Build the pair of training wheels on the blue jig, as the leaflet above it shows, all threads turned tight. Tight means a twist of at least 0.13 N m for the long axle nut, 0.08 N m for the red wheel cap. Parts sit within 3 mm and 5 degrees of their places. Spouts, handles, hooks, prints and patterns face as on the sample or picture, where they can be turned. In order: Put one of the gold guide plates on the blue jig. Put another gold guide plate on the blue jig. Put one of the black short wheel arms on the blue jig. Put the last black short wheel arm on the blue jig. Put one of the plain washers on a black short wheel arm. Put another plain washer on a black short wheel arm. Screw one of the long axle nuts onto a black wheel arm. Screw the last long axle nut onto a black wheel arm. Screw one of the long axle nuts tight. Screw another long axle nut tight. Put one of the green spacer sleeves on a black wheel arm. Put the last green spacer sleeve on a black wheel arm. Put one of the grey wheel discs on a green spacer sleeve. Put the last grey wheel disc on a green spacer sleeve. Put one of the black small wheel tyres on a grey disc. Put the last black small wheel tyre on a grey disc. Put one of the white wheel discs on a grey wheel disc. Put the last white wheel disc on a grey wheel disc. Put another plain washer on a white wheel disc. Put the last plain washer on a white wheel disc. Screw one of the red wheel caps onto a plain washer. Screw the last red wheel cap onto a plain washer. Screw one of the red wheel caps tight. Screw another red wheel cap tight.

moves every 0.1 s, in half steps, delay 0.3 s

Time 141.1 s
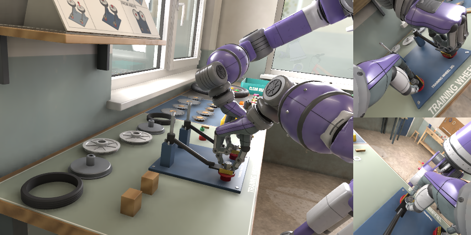C516 R553577449500600500600500493010t515530625i515565625m506543574r490540566e570504500 L540577414500600500583500444010t515471625i515435626m506457574r490460566e576529325

Rt500501499i500499499 L500500500500500500500t500500499
Rt501511496i502489496m500500499r500500499 Lt501490496i502511496m500500499r500500499
R500500500t502523491i504478491m500500497r500500497 Lt502478492i503521491m500500497r500500497
R500498500500520500500t503531487i505471487 L502500500500520500500t503469487i505530485
R500498500500560500500m500500497r500500497 L502500502500562500500m500500497r500500497
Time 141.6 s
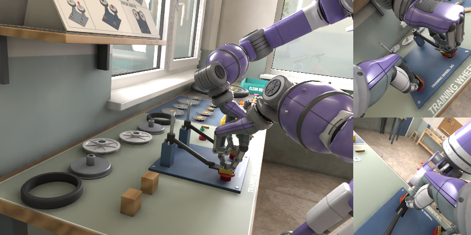C516 R553577449501600500600500492006t515532625i515562625m506543574r490540566e569504500 L540577413500600500582500443006t515468624i516439626m506457574r490460566e576529325

R500500500500592502500m500500497r500500497 L502500502500592500500m500500497r500500497
R500500500500602502500t505529487m500500497e569502558 L500500500500602498500t506471487m500500497r500500497
R500498502498604500500m500500497r500500497 L500498500500604498500t508471487i504528486m500500497r500500497
R500498502498600500500 L500498500500600498500
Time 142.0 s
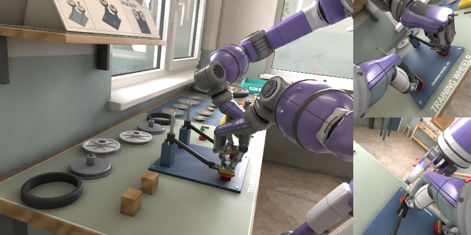C516 R553577449500600500596500472003t514535624i517560625m506544571r490540562e573505503 L540577414499600500569500427003t513466624i517441625m506457571r490460563e570525321

R500500502500600500500m500500497r500501497 L498498500500600498500t509471487m500500497r500499497
R500500502500600500500 L498498500500600498500
R500498502500600500500t506529487m500500497e577490535 L500500500500602498500m500500497r500499498
R500500500500598502500r500501499 L502500500500600498500
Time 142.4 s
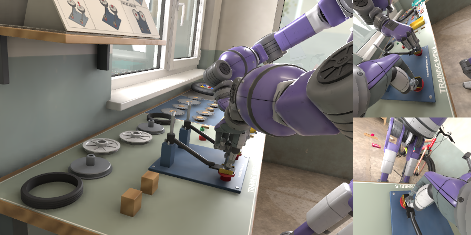C516 R553577449500600500542500409002t514535624i517560625m506544567r490540559e593505517 L540577414499600499491499400003t513466624i517441625m506456567r490460559e543508320

R502500500500598502500e586516505 L502498500500600500500m500499498r500499499
R502498500500598500500m500501498r500501499 L502498500498600500500
R502500498500598500500 L502498500498600500500
R502500498500600500500 L502498500500600500500
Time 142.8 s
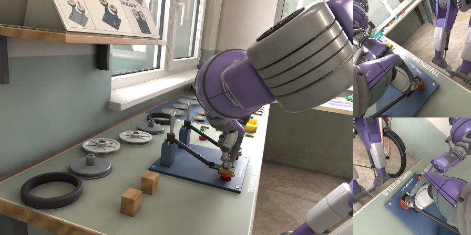C516 R553577449501600501478501403003t515535624i517560625m506544564r490541557e605504521 L540577414500600500432500426003t515466624i516440625m506456564r490459557e533506329

R500498498500606502500 L502498500500604500500
R500500498502606502500 L502498500498604500500
R500498498502600500500 L502498500498598500500
R500498498500568500500 L500498500500564500500
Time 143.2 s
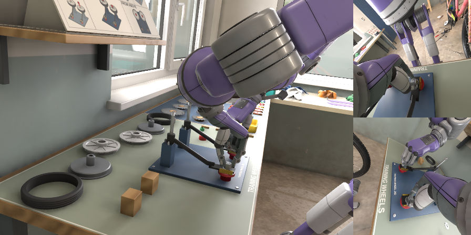C516 R553577449501600500418501442003t515535624i517560625m506545562r490542556e623513517 L541577414500600500400500492003t516466624i516441625m506455563r490458556e526507347

L500498498500526502500
R498498498502506500500
Rt507530487r499501500
hold
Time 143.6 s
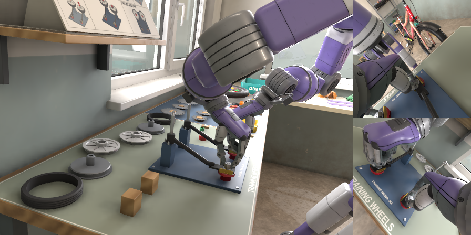C516 R553577449500600499400500507003t515535624i517560625m506545562r490542556e634528499 L541577414500600500417500556003t517466624i516441625m506455563r490458556e523506363

Rt505524490i502477490 Lt502476490i504523490r500499500
Rt501510497i500491497r501500500 Lt500491497i501509497
Rt499500500i496501500r501499500 L500498500500500500500t500501500i501500500r500501500
Rt502498500i492504500 Li500499500r500501500
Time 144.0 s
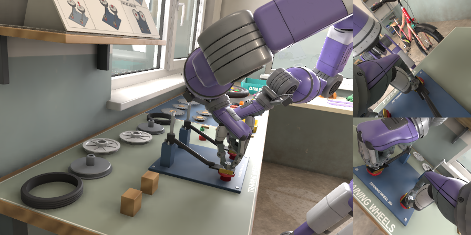C516 R553577450500600500400500508003t516534624i518560625m506545562r489543556e634528498 L541577414500600500418500557003t517466624i516441625m506455563r490458556e523506363

R500500500500494498500t502499500i498503500 L500500500500494500500t501501500i500498500
R500502500500464498500t502499500i499503500 L500500500500464500500t501501500i500498500e500498474
R500502500500428500500t501495500i499505500m500500501r500500501 L500500500500428500500t500505500i500496500m500500501r500500501
R500500500500410500500t501493500i499505500m500499506r500499505 L498500500500410500500t499507500i500495500m500500502r500501505
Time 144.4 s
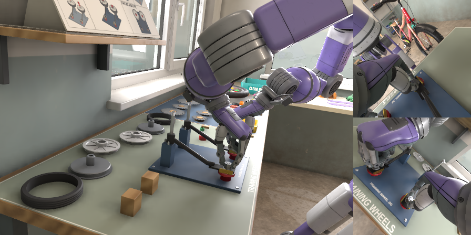C516 R553576449500600500400500508007t513531625i518562625m506545562r490542556e634528499 L541577414500600500418500557007t517469624i516438626m506455563r490458556e523506363

R500500500498408500500t500495500i498503500m500500507r500498506 L498500500502408500500t498505500i499496500m500501507r500501505
R500500500498408498500t500498500m500500506r500498506 L498500500502408500500t498502500m500501504r500501506
R500500502498408498500m500500506r500499505 L500500498500408500500m500500503r500501505e525498418
R500500504498408500500t500501500m500499504r500500504 L500500498502408500500t499499500m500500502
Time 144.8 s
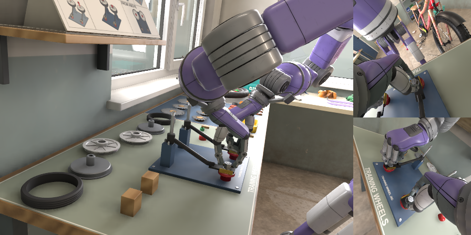C516 R553577449500600501410500456015t515526625i517567625m506544566r490542559e625516514 L541577414499600499400500507015t517474624i516434625m506456565r490459559e526507349

R498500504498406500500m500499503 L498500500502408500500r500500502
R498500500498406500500m500500502 L498500500502408500500m500500502r500500501
R500498498500406500500 L500500498502406500500m500500502
R500498498500408498500 L502500498502408500500m500500502
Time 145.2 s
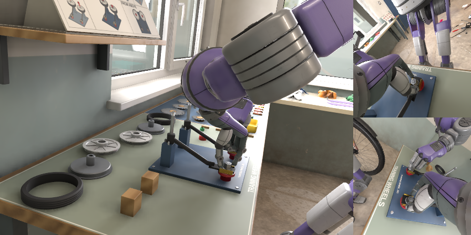C516 R553577449500600500458500409015t515525625i515568625m507543573r490540565e609505522 L540577414499600499419499442015t515475624i515432626m506457570r490460565e532507332

R500500498500408498500 L502500500502412500500m500500502
R500500500500442498500 L500498500502444500500m500500502
R500500500500478498500 Lm500500502
hold
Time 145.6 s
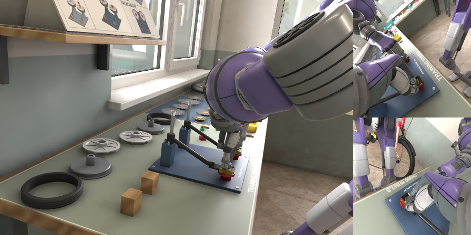C516 R553577449500600500526500403015t515526625i515568625m507543574r490540566e593505517 L540577414500600499475499403015t515474624i515432626m507457572r490460566e542508320

hold
L500502500
hold
R500500500500498500500t500503500i500498500 L500500500500498500500t500498500i500503500
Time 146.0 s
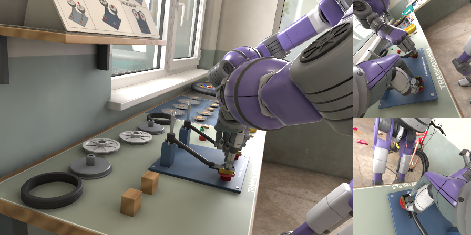C516 R553577449500600500543500410015t515526625i515568625m507543574r490540566e590505515 L540576414500600500492500400015t515474624i515432626m507457574r490460566e545509319

R500500500500488500500t500506500i500495500 L500500500500490500500t500495500i500505500
R500500500500478500500t500506500 L500500500500482500500i500506500
R500500500500472500500t500505500i500495500 L502500500500480500500t500496500i500506500
R500500500500470502500t500505500i500495500 L500500500500480502500t500496500i501506500
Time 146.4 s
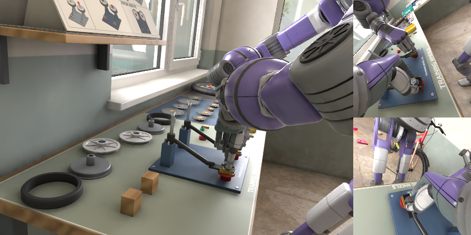C516 R553577449500600500545500410013t515527625i515567625m507543574r490540566e590505515 L540577414500600500493500400013t515473624i515434626m507457574r490460566e545509319

R500500502500470502500t500501500i501494500 Lt500496500
R500500500500474500500t501511496i502489496m500500499r500500499 L500500500500496500500t500497499i501506498
R500500500502484498500t502524491i504477490m500500497r500500497 Lt502484494i503519493m500500498r500500498
Rt504534483i507467482 Lt503472488i505530486m500500497r500500497
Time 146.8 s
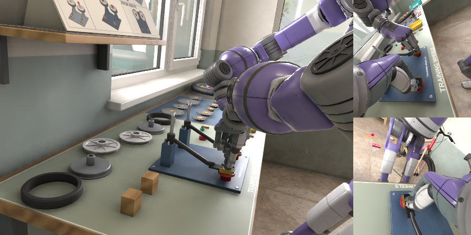C516 R553577449499600500562500422005t515533625i515562626m507543574r490540566e585506512 L540577414500600500507500400006t515469625i515439626m507457574r490460566e549511318

R500498500500500500500m500500497r500500497 Lt504467485i507534482m500500497r500500497
Rt504533484i507467483m500500497r500500497 Lm500500497r500500497
Rm500500497 Lt504467485m500500497r500500497
Rm500500497r500500497 L500500498m500500497r500500497
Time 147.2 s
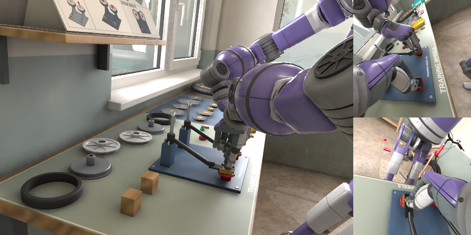C516 R553577449500600500570500428003t516535624i515560625m507544572r490540563e583506511 L540577414500600500508500400003t515467624i516441626m507457572r490460564e549511318

Lm500500497r500499497
R500498500500504500500t503533484m500500497r500501497 L500500498498504500500
R500500500500538500500 L500500500498532500500m500500497r500499498
R500500500500580500500m500500497r500501498e563494540 L500500500500564500500
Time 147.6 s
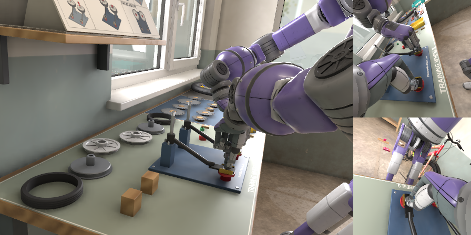C516 R553577449500600500569500428002t516535624i516560625m507544568r490540560e583506511 L540577414500600500508500400003t515466624i516441625m507457569r490460560e549511318

R500498502500602502500 L500500498500580500500m500500497r500499498
R500498502500604502500m500501498r499501499 L500500500500584500500
R498498502500588500500 L500500500500576498500
R498498502498570500500 L500500500498566498500m500499499r500499499
